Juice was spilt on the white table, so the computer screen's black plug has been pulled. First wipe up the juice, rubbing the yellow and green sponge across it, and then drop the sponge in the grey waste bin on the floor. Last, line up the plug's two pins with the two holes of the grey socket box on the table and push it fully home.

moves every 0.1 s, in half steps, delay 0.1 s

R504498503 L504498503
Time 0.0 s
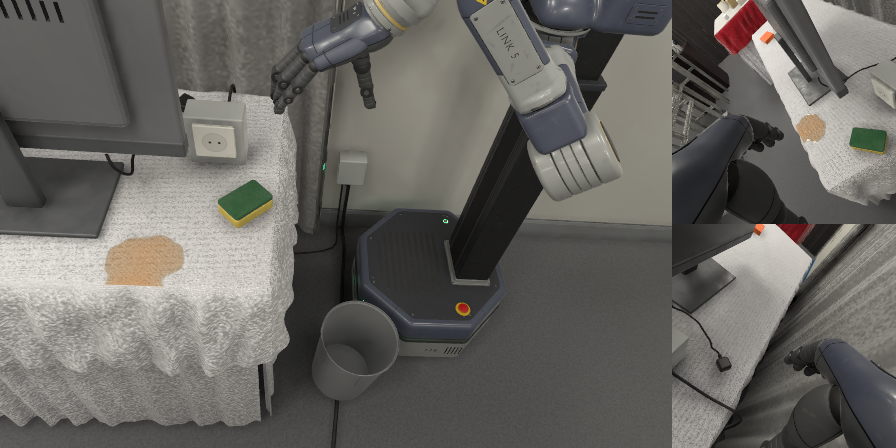C551 R468607503500600500400500498096t515488623i521606624m504606625r487607622l472604602e547608489 L507601387500600500600500502096t515512623i521394624m504394625r487393622l472396602e587601368

R502504504 L504502503
R502516504e498516501 L502514504e498518501
R503532501e498532501 L501532502e498534501
R503544501e498546501 L501544502e498546501
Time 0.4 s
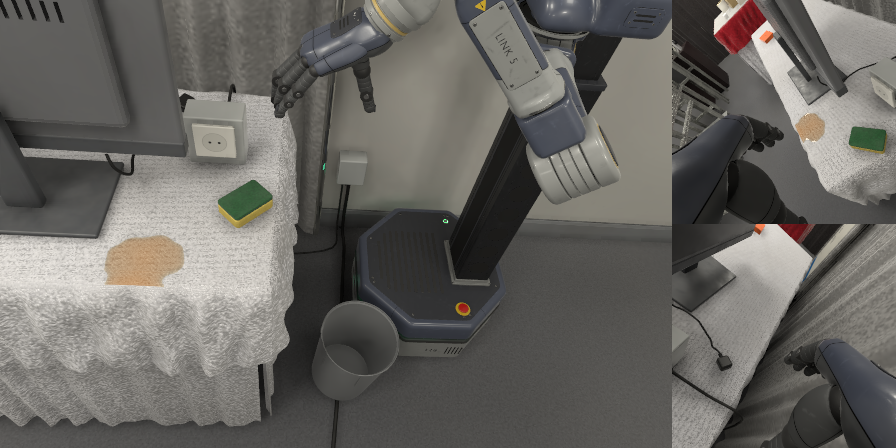C551 R468610504500600500400500498096t515488623i521606624m504606625r487607622l472604602e547609489 L507603387500600500600500502096t515512623i521394624m504394625r487393622l472396602e587603368

R501550502e500552500 L501550502e500552500
R502558504e500556500 L504556503e500558500
R504552503e500552500 L504550503e500554500
R504544503e500546500 L504544503e498546501
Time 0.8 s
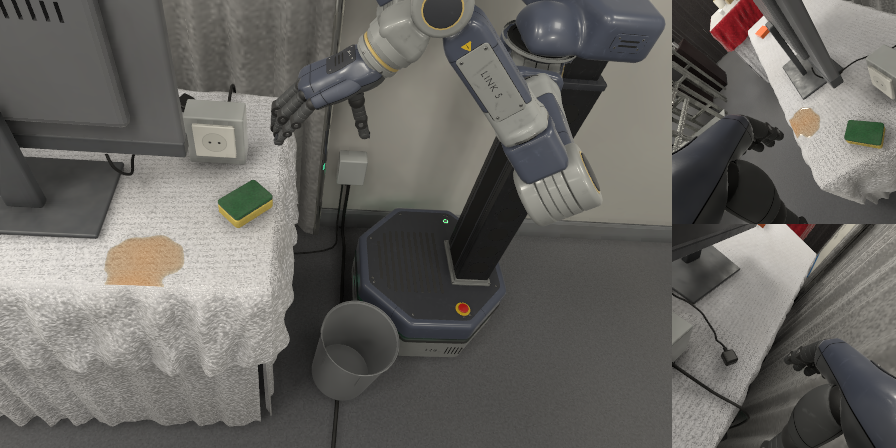C551 R468622503500600500400500498096t515488623i521606624m504606625r487607622l472604602e547621489 L507615386500600500600500502096t515512623i521394624m504394625r487393622l472396602e588614368

R502540504e498542501 L502542504e498544501
R502538504e498540501 L502538504e498542501
R502530504e496534502 L502528504e494534501
R503514501 L504514503
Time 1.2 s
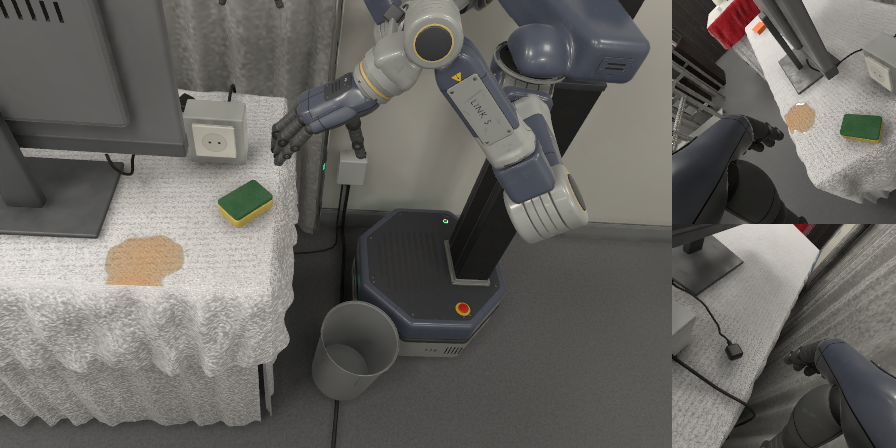C551 R468631503500600500400500498096t515488623i521606624m504606625r487607622l472604602e547630489 L507625387500600500600500502096t515512623i521394624m504394625r487393622l472396602e588624368

L504502503
hold
R504502503
L501500502
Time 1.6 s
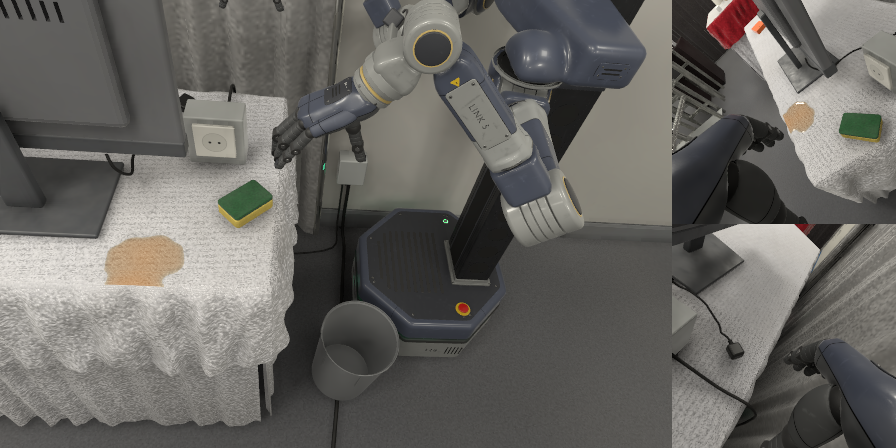C551 R468632503500600500400500498096t515488623i521606624m504606625r487607622l472604602e547632489 L507625387500600500600500502096t515512623i521394624m504394625r487393622l472396602e587626368

Lt500499500i500501500m500502500r500502500l500501501
L494510510496506502500t500495501i500503501r500503500l500502501
L486524519491512505500t500499500i500502501m500501500r500501500l500501500
L476540527486518508500t500499500m500501500r500501500l500501500
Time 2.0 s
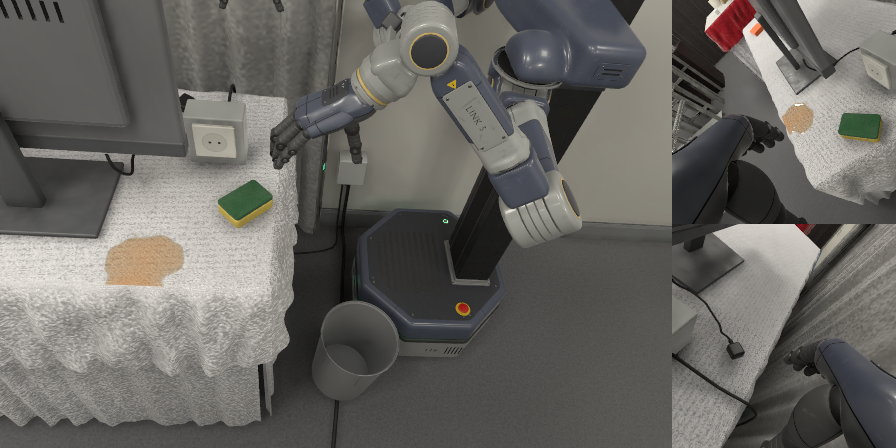C551 R468632503500600500400500498096t515488623i521606624m504606625r487607622l472604602e547633489 L505628388499600497600501498096t515509624i521396625m504395625r488396622l472398603e586628368

L468552533483524511500t500501500m500501500
L465558540482528512500
L466560542480528513500e487544505
L466562542479526512500e493540504
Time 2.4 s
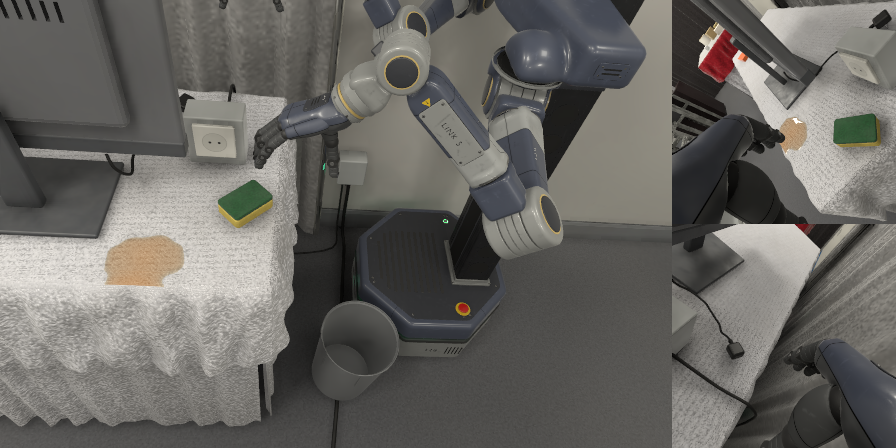C551 R468632503500600500400500498096t515488623i521606624m504606625r487607622l472604602e547633489 L498639394490599486598507480096t515510624i521398625m504396625r488396622l472398603e584636368

R502498504 L464562543479526512500
L465562544480528513500
L465564544482528512500
L465564544482526512500
